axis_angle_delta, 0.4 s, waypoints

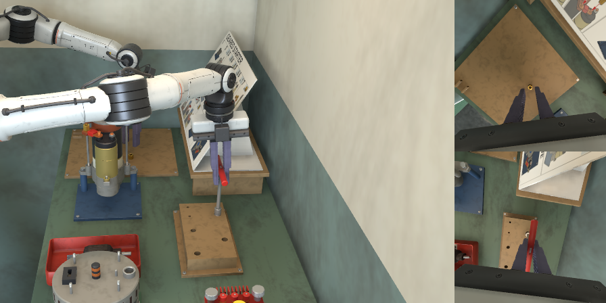R 631 -256 137, 7 -4 -100, 90 -42 8, 14. L 588 152 62, 0 0 -100, 50 -87 0, 26. Base. Camera -68 -1226 846, 52 71 -47, 82 -56 7

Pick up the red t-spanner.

right position: -0.9 1.7 8.0; rotation: 0.00 -0.01 1.00 10.7; gripper: 0.0
left position: 0.0 0.0 0.0
base: 0.0 0.0 0.0
